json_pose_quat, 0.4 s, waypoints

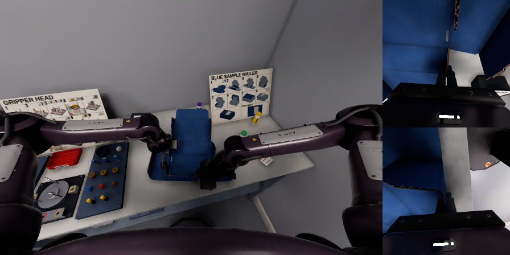R 338 -31 20, 7 37 -93, -100 2 -6, 3. L 500 109 63, 51 -4 -86, 4 100 -2, 3. Base. Head 0 49. Camera 134 1 625, 66 0 -75, 0 -100 0
{"right": {"position": [0.338, -0.031, 0.020], "rotation": [0.156, -0.691, 0.697, 0.110], "gripper": 0.003}, "left": {"position": [0.500, 0.109, 0.063], "rotation": [0.266, 0.019, 0.964, -0.015], "gripper": 0.003}, "base": [0.000, 0.000, 0.000], "head": [0.001, 0.852]}

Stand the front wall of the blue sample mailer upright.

{"right": {"position": [0.341, -0.030, 0.019], "rotation": [0.159, -0.690, 0.698, 0.108], "gripper": 0.005}, "left": {"position": [0.464, 0.108, 0.054], "rotation": [0.298, 0.028, 0.954, -0.011], "gripper": 0.004}, "head": [-0.001, 0.850]}
